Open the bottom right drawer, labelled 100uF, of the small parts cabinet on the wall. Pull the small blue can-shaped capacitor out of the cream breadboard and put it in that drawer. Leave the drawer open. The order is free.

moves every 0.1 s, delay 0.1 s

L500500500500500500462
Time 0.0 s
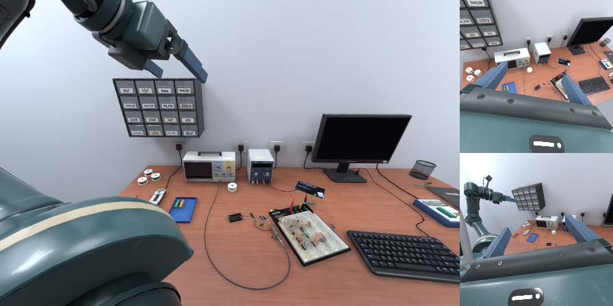C525 R562492269452507587587501548110e620555201 L476498343536550579589508455110e397518297

L498503505500499500500
L496508513500498500500
L493516524500497499500
L489522534499496499500
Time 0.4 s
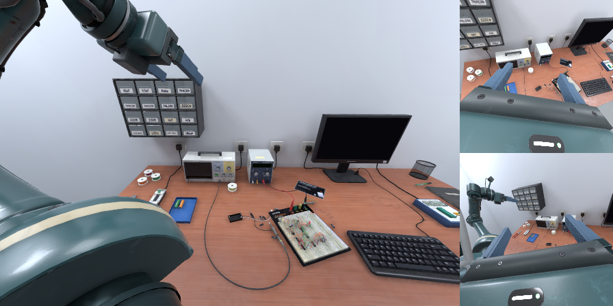C525 R562492269452507587587501548110e620555201 L474501347534550580590507457087e397519298

L487526540499495499500
L486527542500494500500
L486528543500494500500
L485528543499494499500
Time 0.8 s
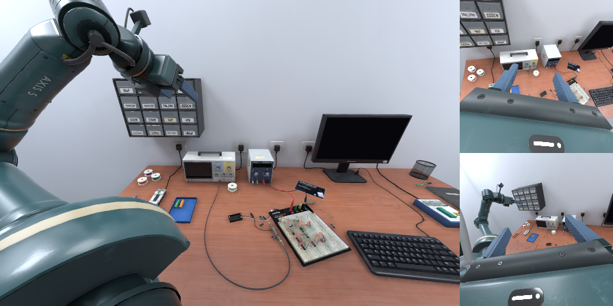C525 R562492269452507587587501548110e620555201 L469512364529550581593506463072e396530305

L485528543499494499500
L485528544499494499500
L484528545500493499500
L484529545500493499500
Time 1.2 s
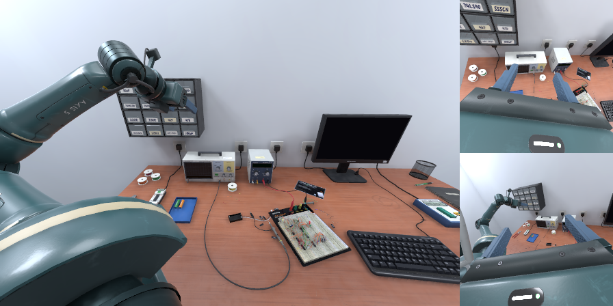C525 R562492269452507587587501548110e620555201 L463524383523551583596504471072e395534304

L484529544500494499500
L485528544499494499500
L485528543499494500500
L485529544500494500500
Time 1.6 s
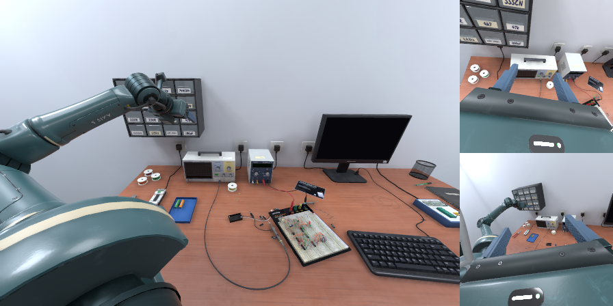C525 R562492269452507587587501548110e620555201 L456536402516552584598502479072e396534307

L484528545500493499500
L484528545499493499500
L485528543499494499500
L485526541500494499500
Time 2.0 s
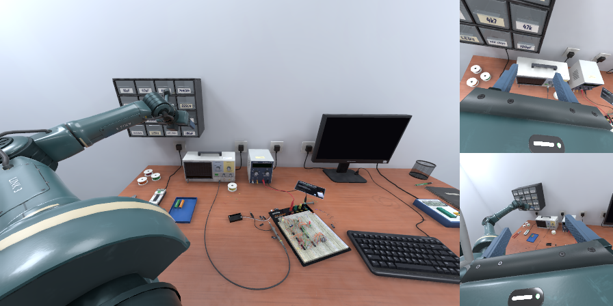C525 R562492269452507587587501548110e620555201 L450548421509553584599501488072e400536315

L486523536500495499500
L489519530500496499500
L491515523500496500500
L494510516500497500500
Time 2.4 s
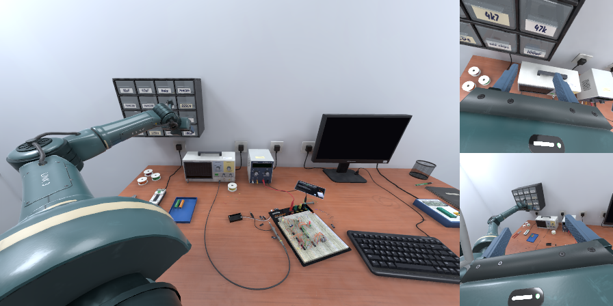C525 R562492269452507587587501548110e620555201 L445558435505553585600500494072e406540323

L496505510
L498502504
hold
hold
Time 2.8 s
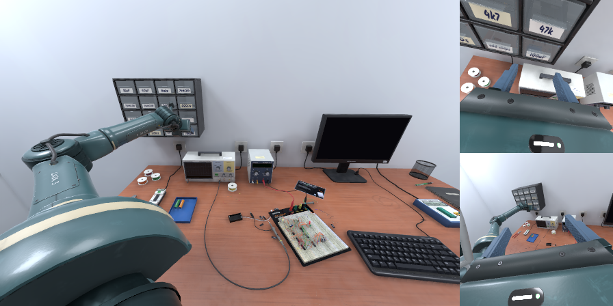C525 R562492269452507587587501548110e620555201 L444560438503553585600500496072e408541326

L500500501
L501503508
L501506515500499500500
L502507520
L502507522500499500500
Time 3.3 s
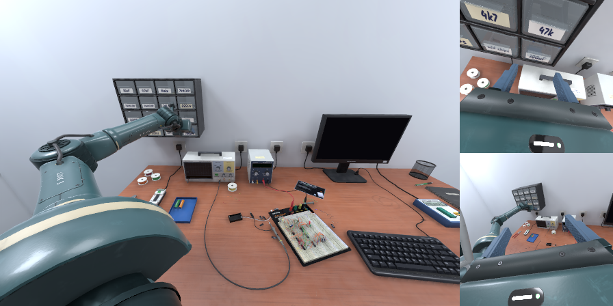C525 R562492269452507587587501548110e620555201 L444561442503553585600500497072e410543328

L501505520
L501503516
L501501512
L500500510
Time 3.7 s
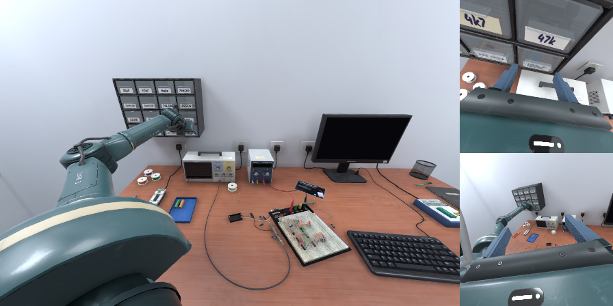C525 R562492269452507587587501548110e620555201 L445564450502553585600500498072e417547334

L500500506
hold
hold
L500500500501500500476
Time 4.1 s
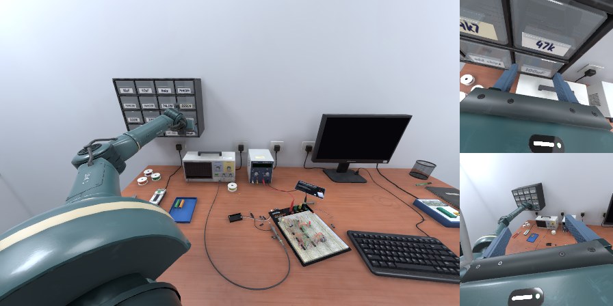C525 R562492269452507587587501548110e620555201 L445564453502553585600500498072e420548336

hold
hold
hold
hold
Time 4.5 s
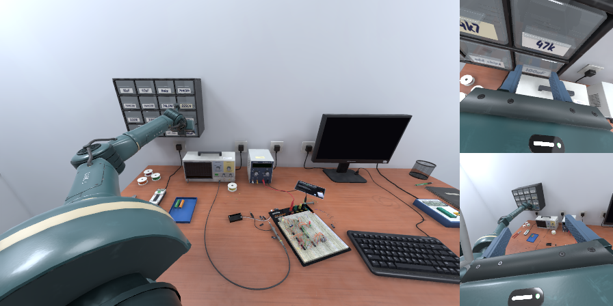C525 R562492269452507587587501548110e620555201 L445564453502553585600500498056e419548336

hold
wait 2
L500500493
L499500487
L499500479
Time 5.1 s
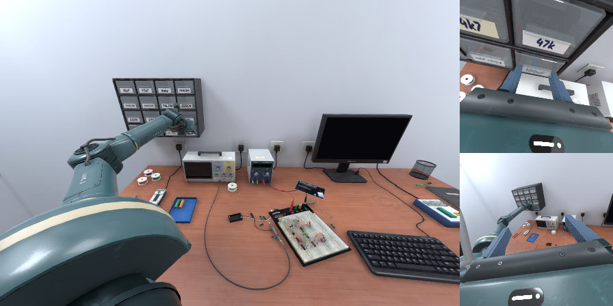C525 R562492269452507587587501548110e620555201 L445564451502552585600500498056e418548335

L499500474
L499500469
L499500467
L498500467e480488476
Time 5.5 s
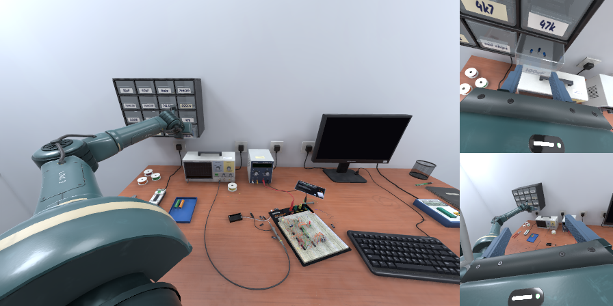C525 R562492269452507587587501548110e620555201 L445564440502552585600500498056e410542328

L498500469e484490479
L499500473499500500500
L499500478
L499500484
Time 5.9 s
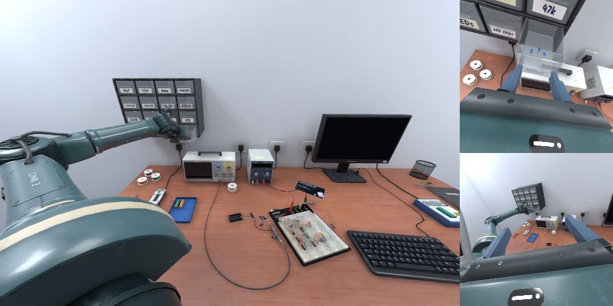C525 R562492269452507587587501549110e620555201 L444564427502552585600500498056e403537319

L499500489
L499500494
hold
hold
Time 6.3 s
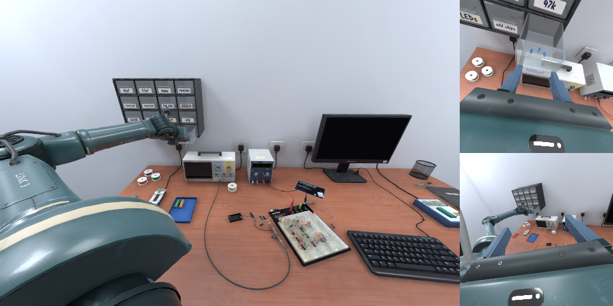C525 R562492269452507587587501548110e620555201 L444564423502552585600500498056e400535315

L499500500499499500515
hold
hold
L501500500
L501500499
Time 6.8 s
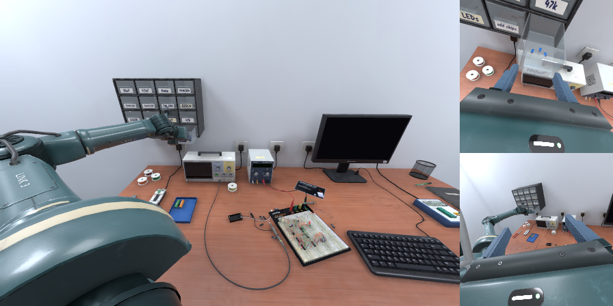C525 R562492269452507587587501548110e620555201 L444564423501553585600500499071e400535315

L500500490
L501500479500501500467
L509502469500505499500
L520506465499509499500
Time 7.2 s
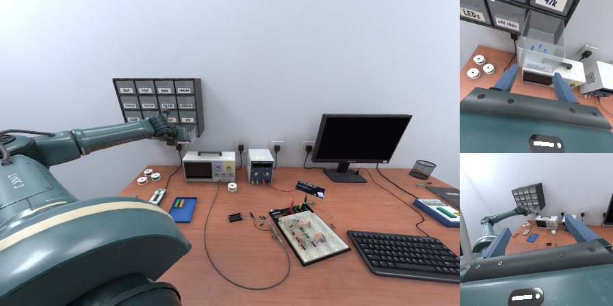C525 R562492269452507587587501548110e620555201 L444564419502553585600500498067e399534312

L532511471498513498500
L541514479498516498500
L545516484498518498500
L545515484498519498500
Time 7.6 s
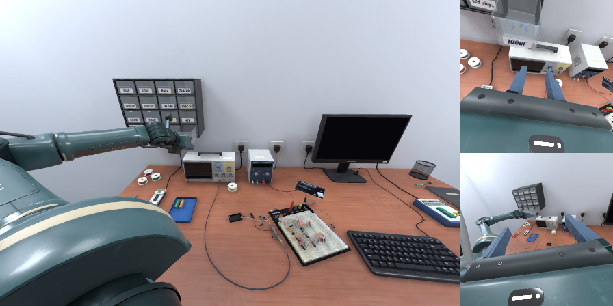C525 R562492269452507587587501548110e620555201 L457568407518554582598497480038e396532307

L544515484498519497500
L544515484498518497500
L544515483497518498500
L544514483497519498500
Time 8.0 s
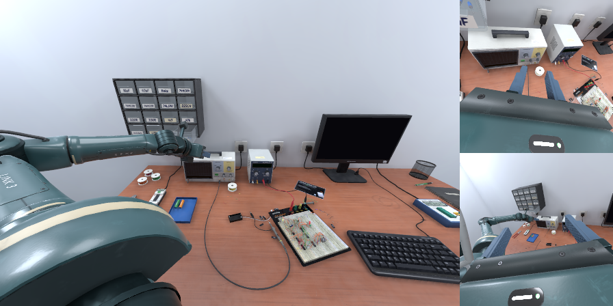C525 R562492269452507587587501548110e620555201 L476574400541555572589493454038e398533311

L544513483498519498500
L544514483498519497500
L543515482498518497500
L544514482498518498500
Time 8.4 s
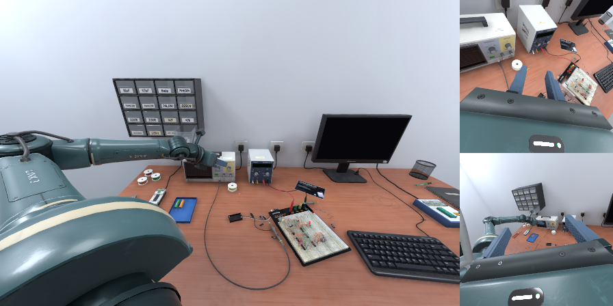C525 R562492269452507587587501548110e620555201 L495580392561556556573489432038e402535318

L544514482498519498500
L542514482498519498500
L542514481498519497500
L542514480498519497500
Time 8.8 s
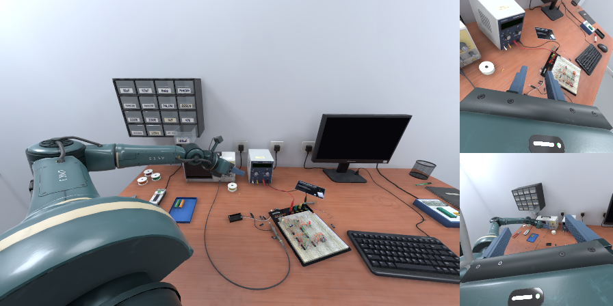C525 R562492269452507587587501548110e620555201 L513587385575555536552484416038e409542327

L542514480498519498500
L542513481498519498500
L542513481498519497500
L541514481498519497500
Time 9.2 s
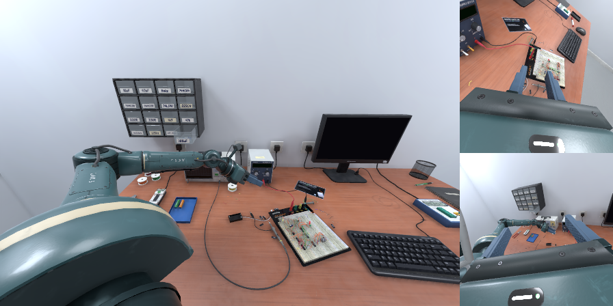C525 R562492269452507587587501548110e620555201 L532593377584553512526480406038e420551337

L541514481499519498500e536522517
L541515481499518498500
L540520481498517498500
L538528482498516498500
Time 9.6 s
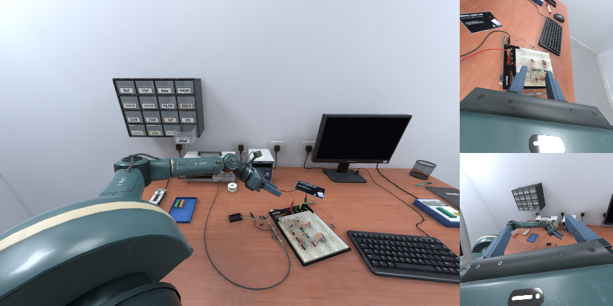C525 R562492269452507587588501548110e620555201 L549599369585550487499477403038e435561344

L531533486499512498500
L525535489499508498500
L517534492500504499500
L512531495
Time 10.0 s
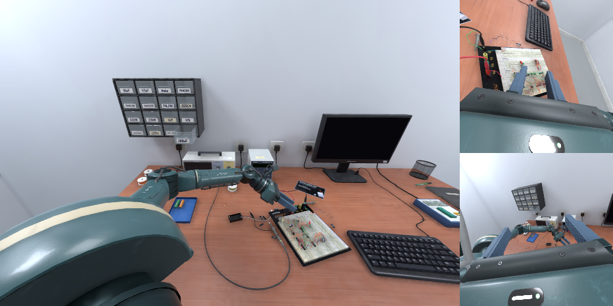C525 R562492269452507587588501548110e620555201 L563613362583547469480475405038e452573346

L507523498500500500500
L504516499
L502507500
hold
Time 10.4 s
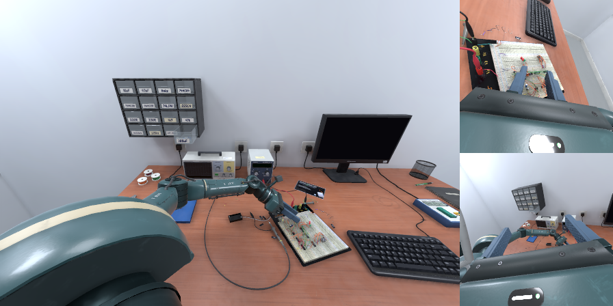C525 R562492269452507587587501548110e620555201 L567623361582547468478474406038e458579344

hold
L497506503501500500463
L494512505
L494514505
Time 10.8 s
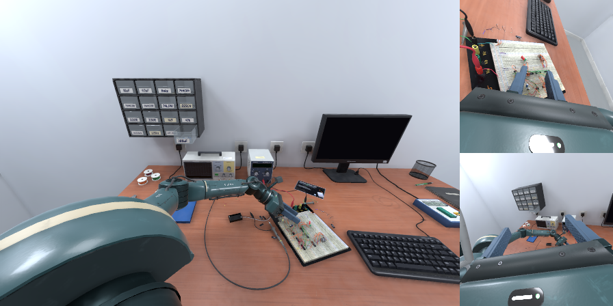C525 R562492269452507587587501548110e620555201 L567625361582547469478475406033e458580344

L497511503
L498510501
L499508500
L499505501
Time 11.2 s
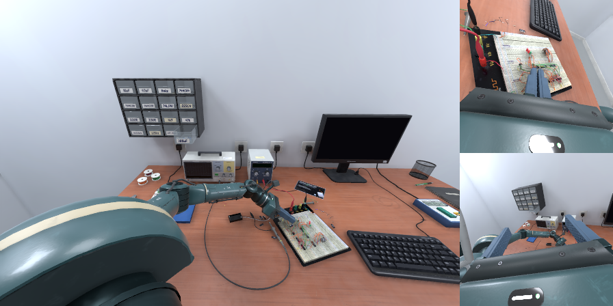C525 R562492269452507587587501548110e620555201 L565630362582547469478475406000e459582343

L500502500500500501509
L500500500
hold
hold
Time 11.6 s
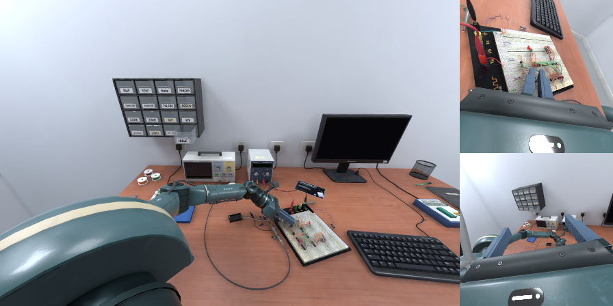C525 R562492269452507587587501548110e620555201 L565631363582548469478475406008e459582342

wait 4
L501502499
L502504499
L502504499
L501502499
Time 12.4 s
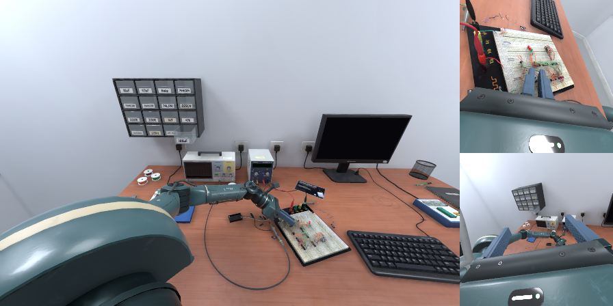C525 R562492269452507587587501548110e620555201 L565632362582548469478475406008e459583342

L501501499
L501501499
L501502499
hold
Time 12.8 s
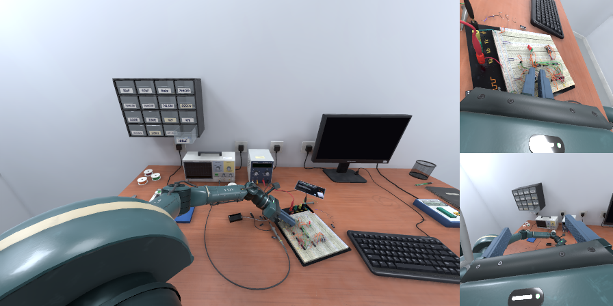C525 R562492269452507587587501548110e620555201 L566633362582548469478475406008e460583342

hold
hold
L500502499
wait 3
L501501499
hold
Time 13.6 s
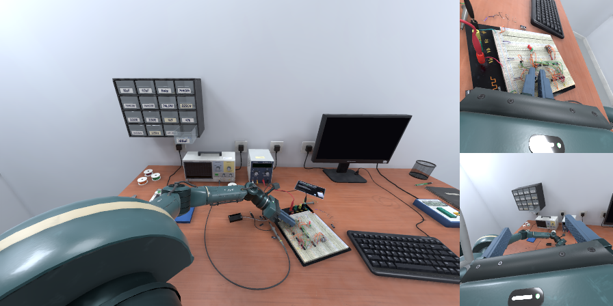C525 R562492269452507587587501548110e620555201 L566633362582548469478475406008e460583342

hold
L501501499499499498500
L501502499498499497500
hold
L501502499
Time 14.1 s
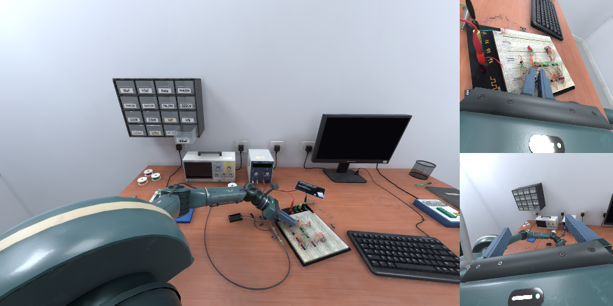C525 R562492269452507587587501548110e620555201 L566633362584545469479474406008e460584342

hold
hold
L501502499500500501500
L500502499500500502500
hold
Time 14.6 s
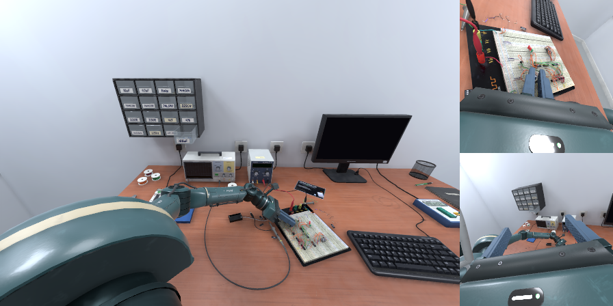C525 R562492269452507587587501548110e620555201 L566633362583546469479474406008e460584342

hold
L500501499500500500503
L501501499500500500503
L501502499500500500497
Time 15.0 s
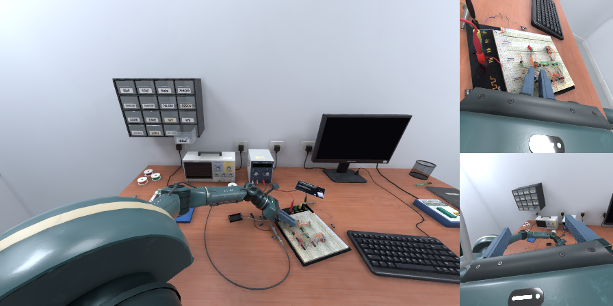C525 R562492269452507587587501548110e620555201 L565633362583547469479474406011e460584342

hold
hold
L500502499500500501497
hold
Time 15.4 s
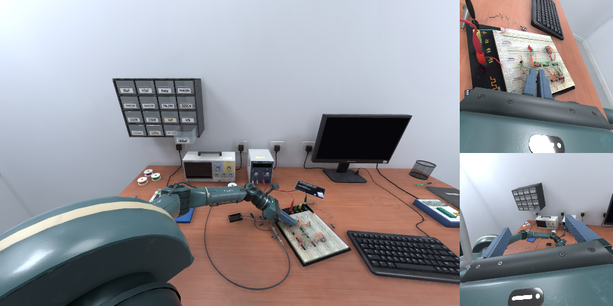C525 R562492269452507587587501548110e620555201 L566633362583547469479475406005e460584342

L500501499500501500503
hold
hold
hold
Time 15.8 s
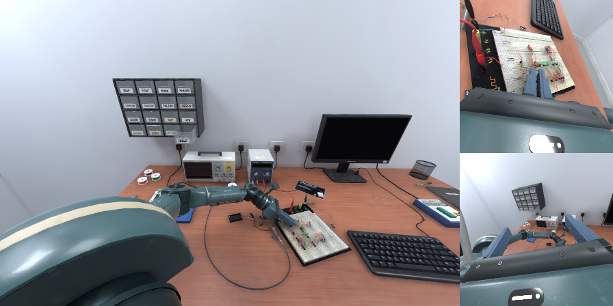C525 R562492269452507587587501548110e620555201 L566633362583547469479475406005e460584342

hold
hold
L500500500
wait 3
L500499500
hold
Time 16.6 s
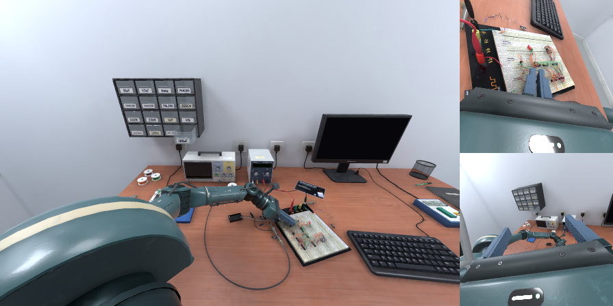C525 R562492269452507587587501548110e620555201 L566633362582547469479475406005e460584342

hold
L500499501
L500498501
hold
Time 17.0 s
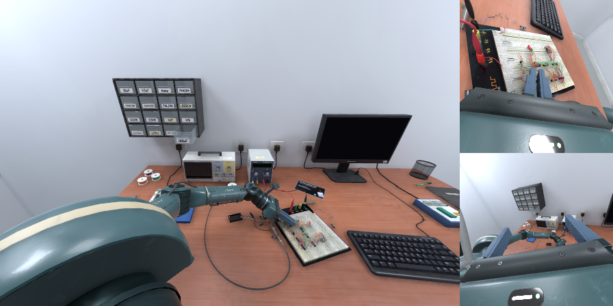C525 R562492269452507587587501548110e620555201 L565632362582547469479475406004e460583342

hold
hold
L500500500499499502505
L499499501498499503500
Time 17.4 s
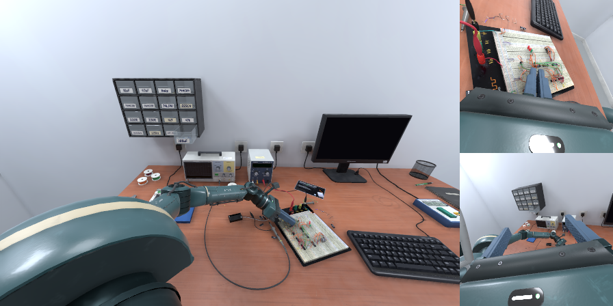C525 R562492269452507587587501548110e620555201 L565632362582547469479474406005e460583342

hold
L500500500500500501500
L500501500
hold
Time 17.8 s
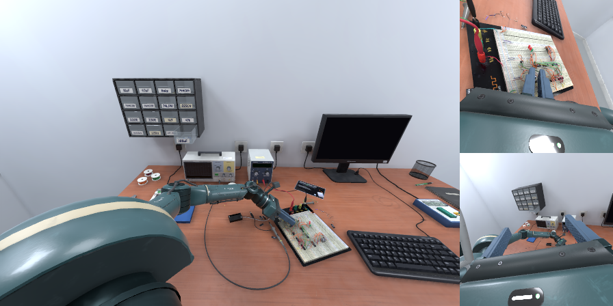C525 R562492269452507587587501548110e620555201 L565632362581549469480473406008e460582342

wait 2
L500501499
L501502499
L501502499
L501502499
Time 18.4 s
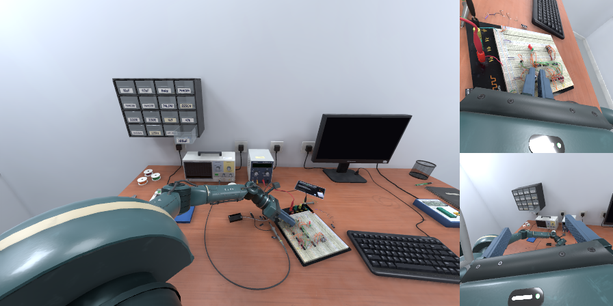C525 R562492269452507587587501548110e620555201 L565633362581549469480473406008e460582342

hold
L500501499
hold
hold
L500502499
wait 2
